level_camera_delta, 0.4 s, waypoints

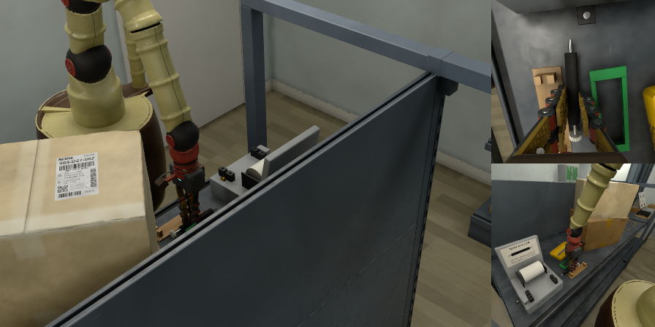R -202 1211 1400, -1 100 1, 67 1 -75, 17. Camera 1236, -3 59 80, 100 5 0

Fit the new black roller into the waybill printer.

R505428512500500499483
